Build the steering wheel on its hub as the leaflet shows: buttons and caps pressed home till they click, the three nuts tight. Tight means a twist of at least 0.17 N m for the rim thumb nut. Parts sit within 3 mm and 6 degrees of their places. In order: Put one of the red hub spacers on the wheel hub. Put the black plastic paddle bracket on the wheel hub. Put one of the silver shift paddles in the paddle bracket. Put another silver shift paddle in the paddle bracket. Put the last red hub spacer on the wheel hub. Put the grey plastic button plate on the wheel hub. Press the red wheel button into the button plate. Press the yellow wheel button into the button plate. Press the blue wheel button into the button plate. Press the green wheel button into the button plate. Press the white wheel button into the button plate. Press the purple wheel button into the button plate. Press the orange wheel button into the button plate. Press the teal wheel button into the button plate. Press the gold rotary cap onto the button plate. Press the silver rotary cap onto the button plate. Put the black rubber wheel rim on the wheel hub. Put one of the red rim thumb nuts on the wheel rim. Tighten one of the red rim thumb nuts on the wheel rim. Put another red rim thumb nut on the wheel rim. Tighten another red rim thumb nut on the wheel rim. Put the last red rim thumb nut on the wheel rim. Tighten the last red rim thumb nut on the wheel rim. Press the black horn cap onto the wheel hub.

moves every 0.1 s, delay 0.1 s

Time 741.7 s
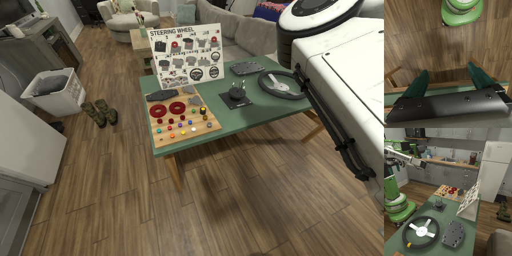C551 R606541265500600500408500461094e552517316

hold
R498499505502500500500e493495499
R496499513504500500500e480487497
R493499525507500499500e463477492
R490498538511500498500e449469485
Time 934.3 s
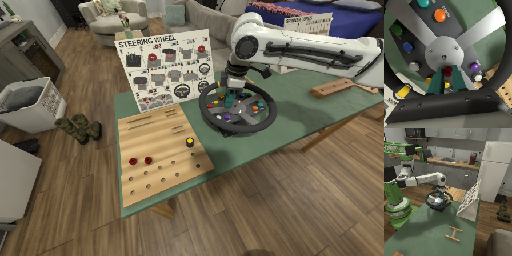C551 R536585348500600500491500400022e608530302

R500500500500493500500e500500500
hold
hold
hold
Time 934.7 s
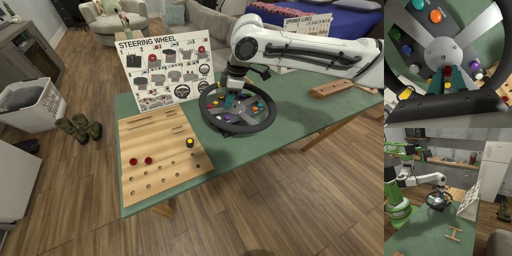C551 R536585348500600500484500401023e608530302

hold
R500500500500516500500
R500500500500529500500
R500500500500524500500
hold
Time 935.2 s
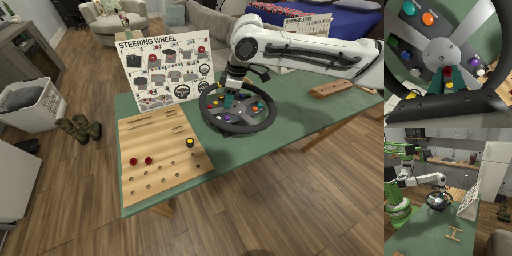C551 R536585348500600500471500404023e608531302

hold
hold
R500500500500517500500e500498500
R500500500500533500500
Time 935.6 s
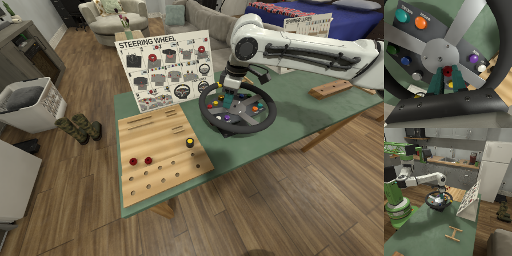C551 R536585348500600500458500409022e608531302

R500500500500540500500
R500500500500538500515
R500499500500525500507e499497501
R500499500500511500500
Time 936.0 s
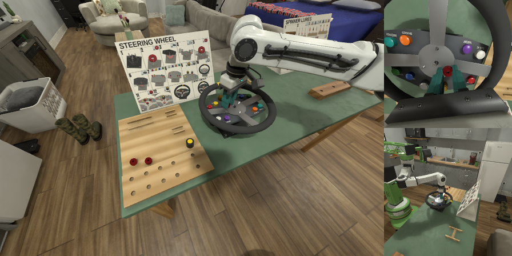C551 R536586348500600500420500440023e608532302

hold
hold
hold
hold
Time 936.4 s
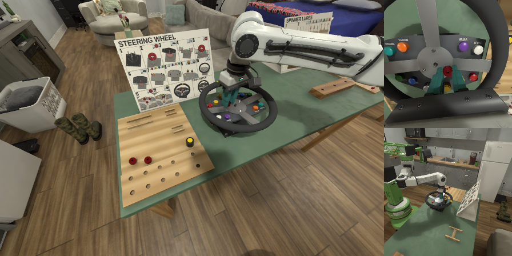C551 R536584348500600500415500447023e608529302

hold
hold
hold
R500492499
R499482499
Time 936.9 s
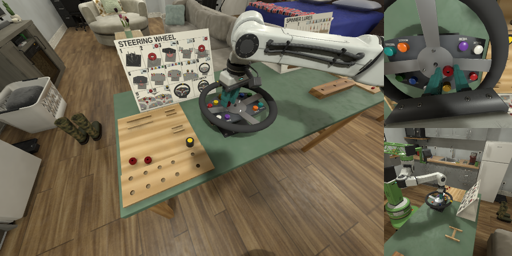C551 R536584348500600500415500448030e608529302

R495472497
R488470492500501500507
R475480483500502500500e489485506
R462494475500502500500
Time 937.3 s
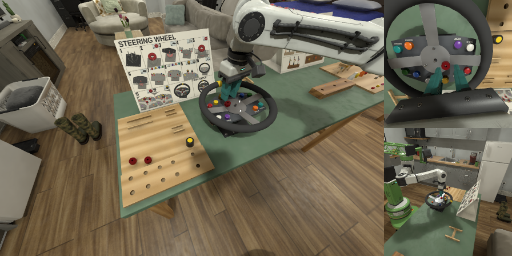C551 R533574347500600500414500449030e607524302

R455501470500502500500
R454502469500502500500
R455504470499502500500e471498514
R455506470499502500500e468499514
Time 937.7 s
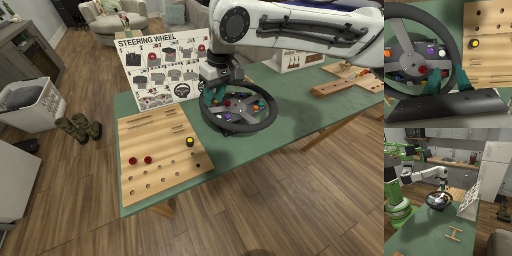C551 R516573335500600501413501451037e597522307

R456509470500503500500e467501513
R456512470e465504512
R457515471500502501500e463508511
R457517471500502501500e460510510
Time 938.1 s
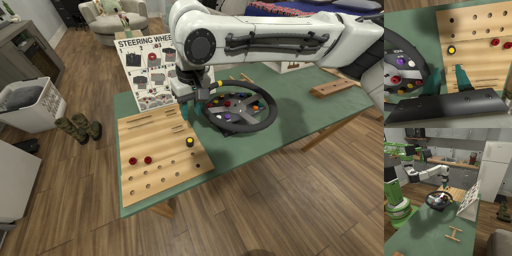C551 R497577323501600500411501454037e583522313

R457519472500502500500e459510508
R458520472500502500500e457511507
R459520472500503500500e456511504
R459519472
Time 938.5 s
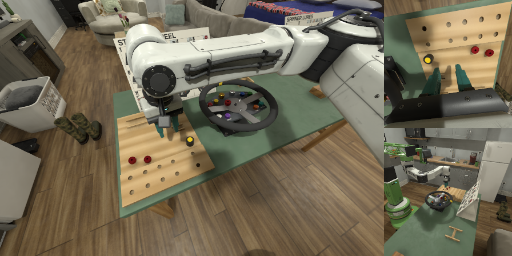C551 R482583313501600500410501457037e565526317

R462522475500502501500
R468520478500502501500
R481518487
R491515494
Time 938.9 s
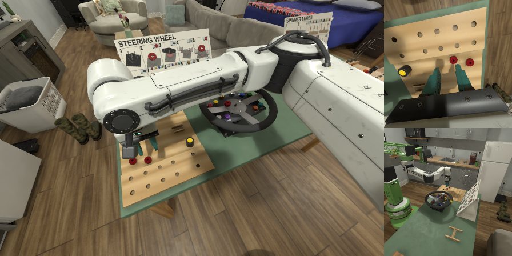C551 R464593301501600500408501460037e548532317

R498509499
R499504499
R500501500
hold
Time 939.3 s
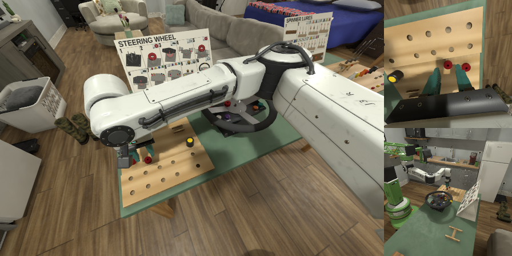C551 R461598299500600500408500460037e545535316

R500500500500501500500
hold
hold
R501505499e500500500
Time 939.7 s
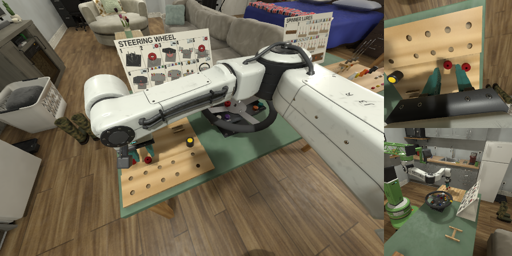C551 R461598299500600500408500461037e545535316

R501511499e501502500
R501515500
R500516500
R500515500
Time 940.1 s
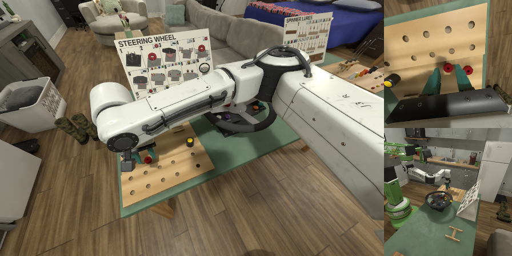C551 R462603299500600500408500461037e546537316

R500511500500500500476
R500506500
hold
hold
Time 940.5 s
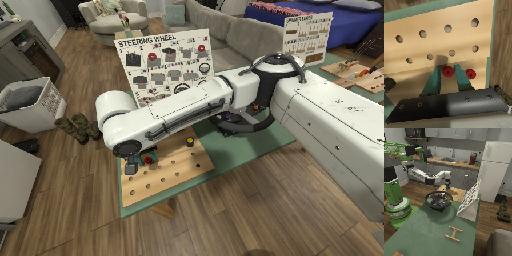C551 R461607299500600500408500461037e545540316

hold
hold
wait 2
R500498500
R500491500
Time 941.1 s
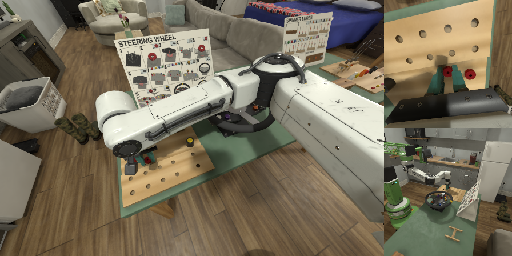C551 R461607299500600500408500461023e545540316

R501482500500497500500
R505472502500483500500
R510467505500468500500e512475503
R522469511500458500500
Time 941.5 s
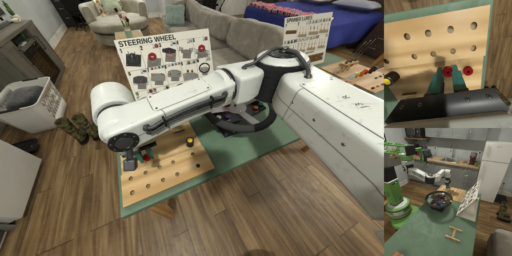C551 R462600299500600500412500452023e546536316

R534474516500453500500
R540477519499450500500
R540479519500450499500e543486498
R540479519500450499500e541485496
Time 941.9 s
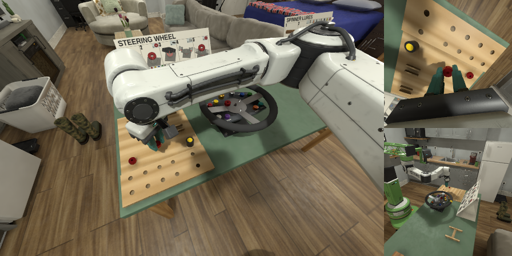C551 R475588305499600500460500409023e560528317

R540478520500450499500e540488494
R540479520500450500500e539492492
R540480519500449500500e539494490
R541480519500449500500e539493488
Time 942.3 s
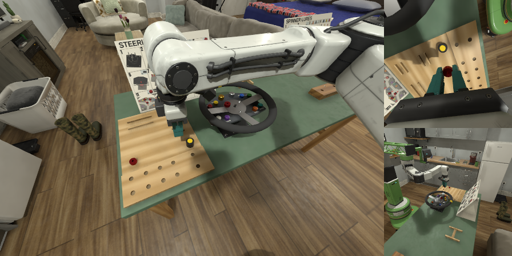C551 R491581313500600500530500405023e578525315

R542484520500450499500e537497487
R542486521501450499500e536501486
R542490520500450500500e534504485
R543493520500450500500e535507483
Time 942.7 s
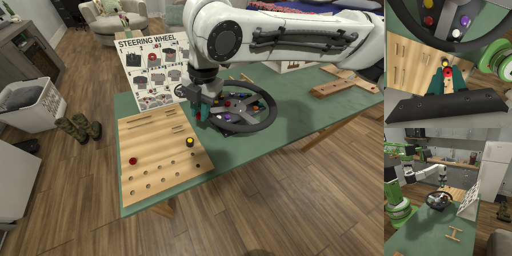C551 R509573322500600500586500449023e594523309

R544495521500450500500e532509483
R543498521500450500500e529510483
R542500521500451500500e526509483
R543501520501451500500e524509484
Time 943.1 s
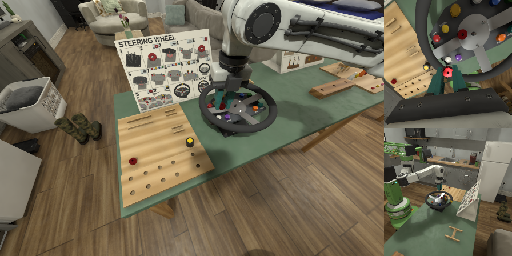C551 R527571331500600500598501519023e607527302

R542502520501452500500e523507483
R535509516500460499500e518500486
R525517512500471499500e513497489
R513518507500484500500e509500494
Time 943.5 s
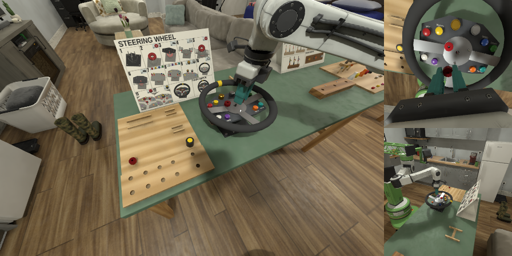C551 R544573339500600500566500575023e617529295

R505516503
R501511500
R500506499501500500500
hold
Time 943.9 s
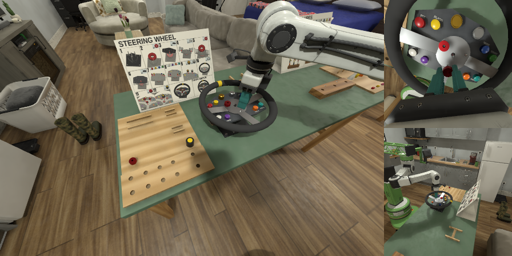C551 R547579340500600499555501584023e619530293

hold
hold
R500501500
R500503500
R500505500
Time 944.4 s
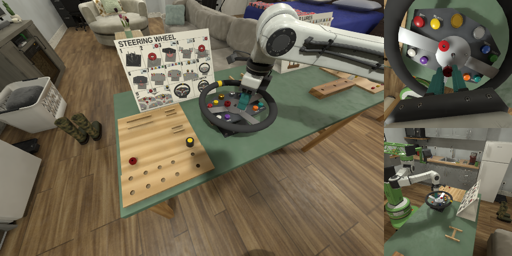C551 R547580340500600500555500584023e619531293

R500505500
R500505500
R500505500
R500506500
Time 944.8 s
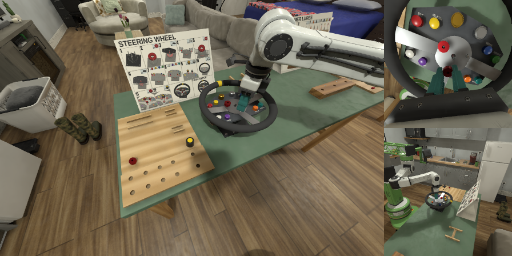C551 R547582340500600500555500584023e619532293

R500505500
hold
R500500500
hold
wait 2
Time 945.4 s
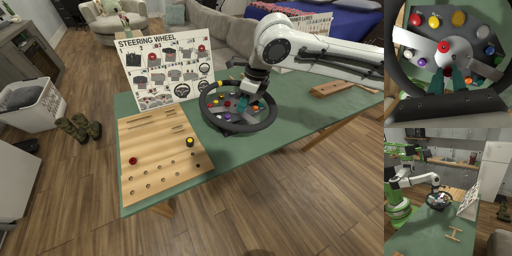C551 R547584340500600500555500584023e619533293

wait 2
R500500501500524500500
R500500501500548500500
R500500501500559500500e500500500
R500500500500560500500
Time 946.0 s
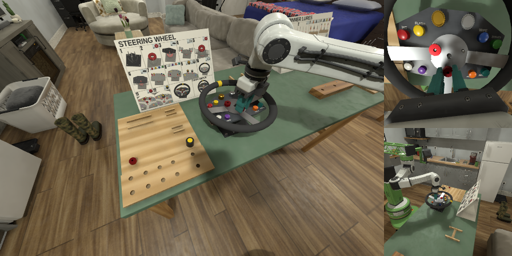C551 R547584340500600500585500553023e619534293

R500500500500561500500e500499500
R500500500500561500500
R500500501500560500500e499498501
R500500501500560500500
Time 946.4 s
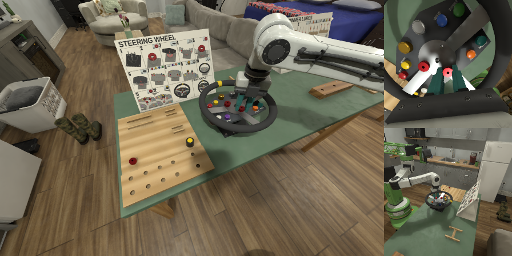C551 R547584340500600500598500479023e619534293

R500500501500560500500
R500500500500560500500e500500500
R500500500500561500500
R500500500500561500500
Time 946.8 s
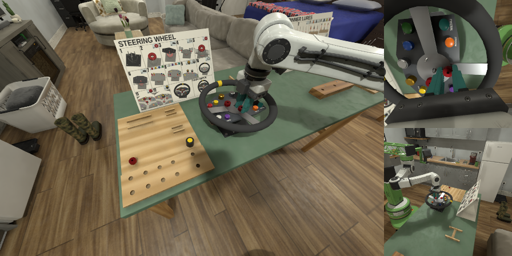C551 R547584340500600500537500407023e619534293

R500500500500560500500e500499500
R500500500500556500515
R500500500500536500503
R500500500500510500500
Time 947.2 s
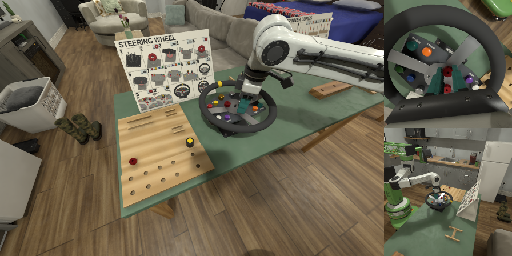C551 R547584340500600500464500407023e619534293

R500500500500480500500
R500500500500457500500e499498501
R500499500500445500500
R500499500500443500500
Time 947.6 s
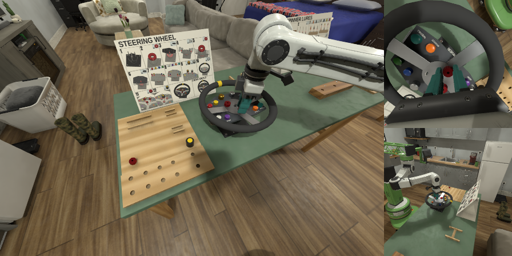C551 R547584340500600500482500402026e619534293

R500499500500443500500e500499500
R500500500500443500500
R500500500500443500500e500498500
R500500500500444500500
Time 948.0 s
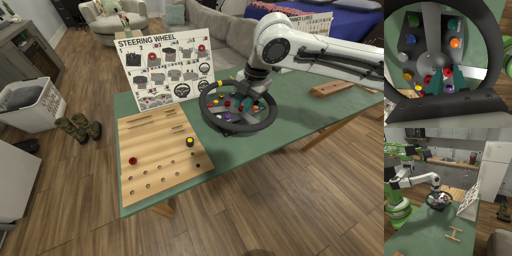C551 R547584340500600500568500427026e619533293

R500500500500444500500
R500500500500443500500e500500500
R500499500500443500500
R500499499500447500500
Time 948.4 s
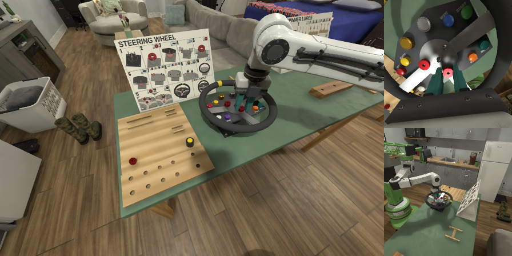C551 R547584341500600500600500500026e619534293

R500500499500466500500e500499500
hold
hold
hold
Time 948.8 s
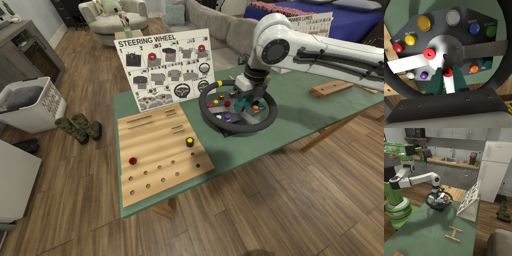C551 R547584340500600500592500539026e619533293

R503500501
R505501504
R502501509
R498501514
R493500510
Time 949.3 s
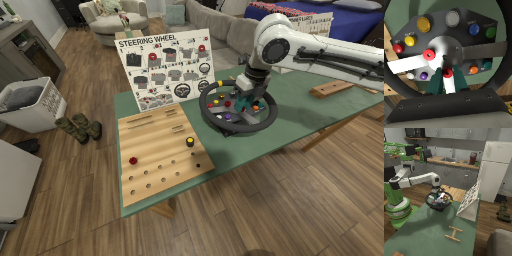C551 R548584342499600499592501539027e619534293

R492500501
R496500491
R502500485
R504500481
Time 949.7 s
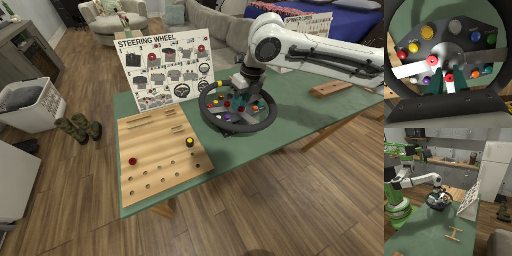C551 R545584343500600500592500539027e616534295

R505500482e511500490
R507500489e510498491
R509500498
R505500508
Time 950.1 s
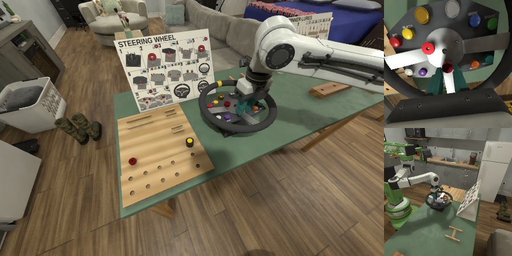C551 R548584337501600501592499539026e621534291

R498499515
R496499519
R495499518
R493499510
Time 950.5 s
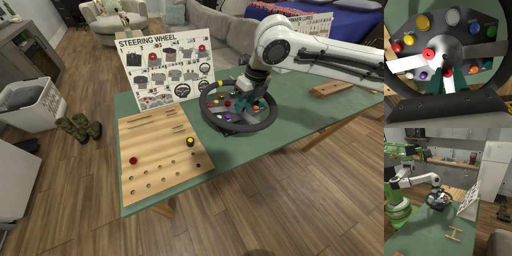C551 R548584341500600499592501540027e619534293

R492499501
R496499492
R501499485
R504499481
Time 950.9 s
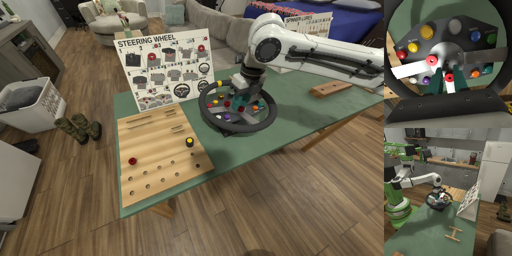C551 R546584343500600500592500539027e616534295

R505500482e511500490
R507500490e510499491
R509500499e508498493
R504500508
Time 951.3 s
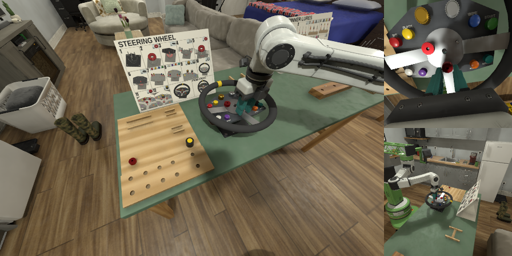C551 R548584337500600501592499539026e621534291

R499499515
R496499519
R495499518
R493499510
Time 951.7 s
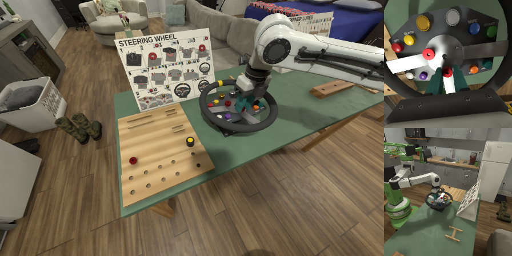C551 R548584341500600499592501540027e619533293

R492499501
R496499491
R502499485
R504499481
